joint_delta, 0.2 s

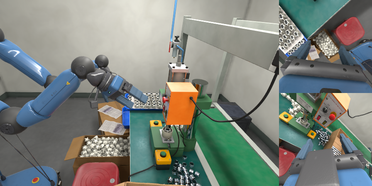R joints -8 45 88 -6 -79 -44, 798 -144 1126, 81 0 -58, 45 -64 62, 94. L joints 1 38 85 2 -108 130, 675 216 952, 25 -2 -97, -74 -65 -18, 94. Torso joints 631. Camera 765 -667 1436, 7 89 -46, 100 -6 4

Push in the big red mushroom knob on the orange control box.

done
